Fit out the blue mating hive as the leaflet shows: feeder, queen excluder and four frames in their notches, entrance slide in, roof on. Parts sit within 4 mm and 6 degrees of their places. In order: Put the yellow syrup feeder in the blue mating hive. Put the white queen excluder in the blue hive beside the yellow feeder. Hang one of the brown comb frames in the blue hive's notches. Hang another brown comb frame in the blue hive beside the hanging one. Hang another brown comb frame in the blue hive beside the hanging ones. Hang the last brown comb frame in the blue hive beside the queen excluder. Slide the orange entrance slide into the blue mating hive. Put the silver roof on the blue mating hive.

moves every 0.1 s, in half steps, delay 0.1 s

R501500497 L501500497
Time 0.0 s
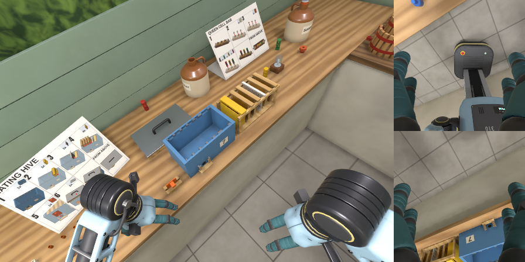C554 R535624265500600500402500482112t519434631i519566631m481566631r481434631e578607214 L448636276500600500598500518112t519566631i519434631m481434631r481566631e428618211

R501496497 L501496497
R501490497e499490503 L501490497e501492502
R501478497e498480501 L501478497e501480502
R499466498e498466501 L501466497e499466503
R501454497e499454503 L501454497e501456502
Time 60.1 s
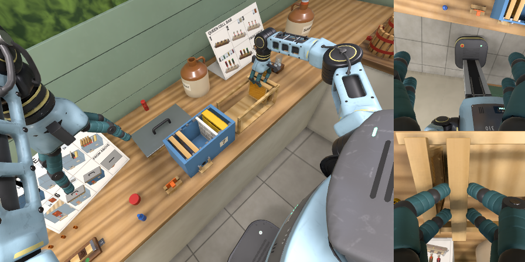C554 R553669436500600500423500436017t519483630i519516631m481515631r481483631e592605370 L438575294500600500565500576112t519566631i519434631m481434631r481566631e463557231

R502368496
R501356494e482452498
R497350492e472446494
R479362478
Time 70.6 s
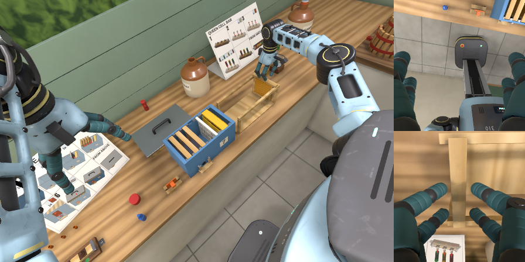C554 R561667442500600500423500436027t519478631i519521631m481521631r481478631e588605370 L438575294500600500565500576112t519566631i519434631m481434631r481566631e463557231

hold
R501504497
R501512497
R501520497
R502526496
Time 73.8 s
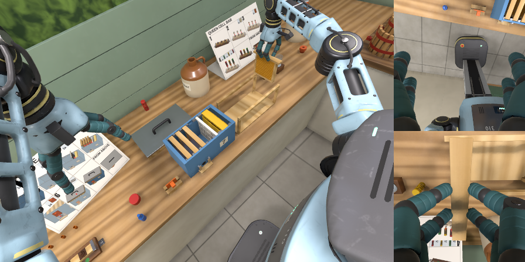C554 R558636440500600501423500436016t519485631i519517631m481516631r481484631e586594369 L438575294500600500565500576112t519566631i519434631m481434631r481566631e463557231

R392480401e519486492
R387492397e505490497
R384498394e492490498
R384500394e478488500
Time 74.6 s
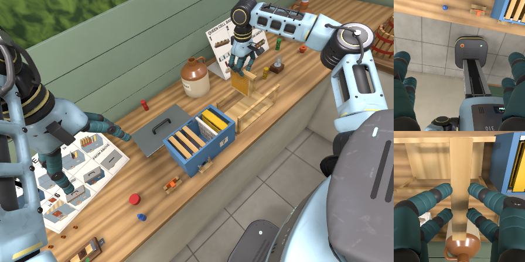C554 R525631412501600501423501436016t519485631i519517631m481516631r481484631e587588367 L438575294500600500565500576112t519566631i519434631m481434631r481566631e463557231

R382500395498498501500e428480492
R382500395
R382500395
R383500393
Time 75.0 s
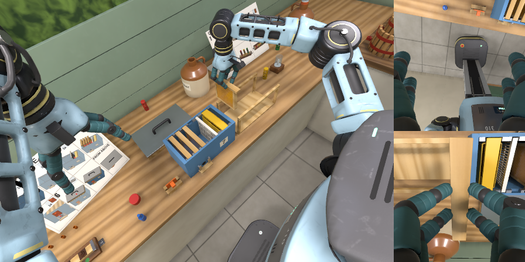C554 R507631397501600501423501436016t519485631i519517631m481516631r481484631e577585366 L438575294500600500565500576112t519566631i519434631m481434631r481566631e463557231

R384502394e405488476
R387502397r500518493e402490471
R401510410e411496470
R422522427e427504476
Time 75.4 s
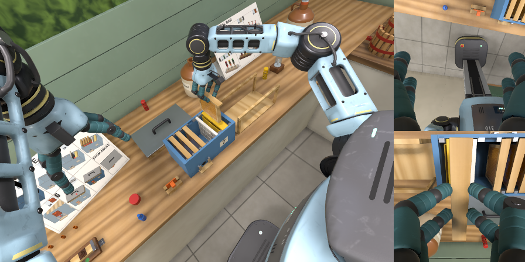C554 R489631381501600501423501436016t519485631i519517631m481516631r481484631e563583363 L438575294500600500565500576112t519566631i519434631m481434631r481566631e463557231

R445534448e450512485
R468540469e470516494
R485536484e483514499
hold
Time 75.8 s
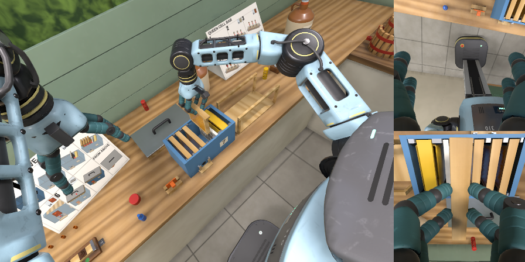C554 R478635372501600501423501436016t519485631i519517631m481516631r481484631e554584360 L438575294500600500565500576112t519566631i519434631m481434631r481566631e463557231

hold
hold
hold
hold
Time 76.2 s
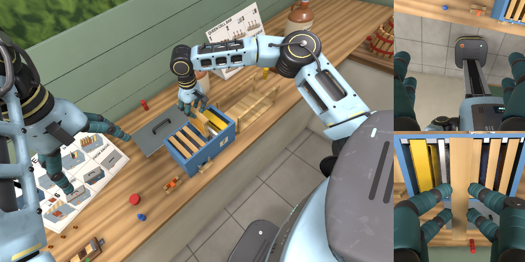C554 R477639371500600500423500436016t519485631i519517631m481516631r481484631e553584361 L438575294500600500565500576112t519566631i519434631m481434631r481566631e463557231

hold
hold
R504500499
hold
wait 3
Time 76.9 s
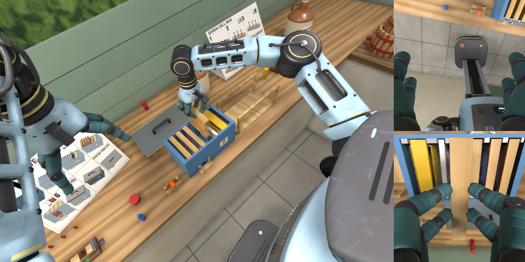C554 R478639372500600500423500436016t519485631i519517631m481516631r481484631e554585361 L438575294500600500565500576112t519566631i519434631m481434631r481566631e463557231

R501510497500498500500
R501522497i500478490r500517493
R502546499500496500500
R503568498500496500500
R503590498
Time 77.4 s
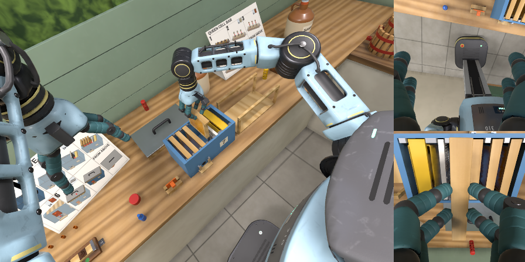C554 R477642372500600500424500435016t519485631i519517631m481516631r481484631e554586361 L438575294500600500565500576112t519566631i519434631m481434631r481566631e463557231

R503602498e495538510
R503602498e491538508
R503592498e492534505
R503572498e491528504
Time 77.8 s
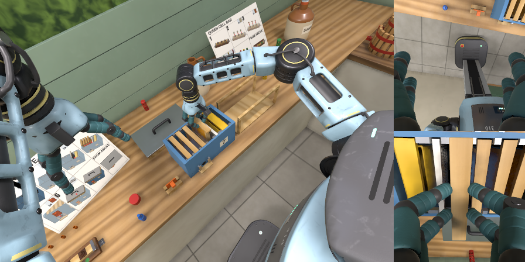C554 R478657372501600500425501434016t519485631i519517631m481516631r481484631e553591363 L438575294500600500565500576112t519566631i519434631m481434631r481566631e463557231

R503552498
R502530496
hold
R502504499
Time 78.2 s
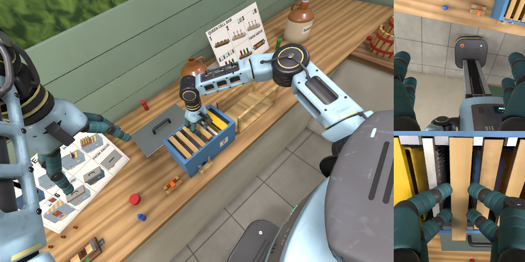C554 R478667372501600500425500434016t519485631i519517631m481516631r481484631e552595364 L438575294500600500565500576112t519566631i519434631m481434631r481566631e463557231

hold
R502500499
hold
Rt500514494m500481492r500517494
R502504499
R502510499
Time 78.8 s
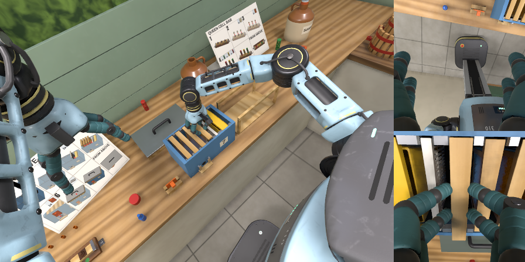C554 R478667372500600500425500434016t519485631i519517631m481516631r481484631e552595364 L438575294500600500565500576112t519566631i519434631m481434631r481566631e463557231

R502516499
R501518497
R502518496
R502518496
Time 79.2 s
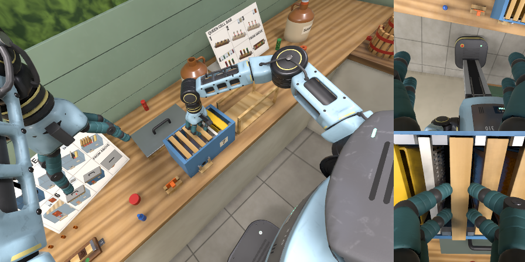C554 R478670372500600500425500434016t519485630i519517631m481516631r481484631e552597364 L438575294500600500565500576112t519566631i519434631m481434631r481566631e463557231

hold
hold
R502502499
hold
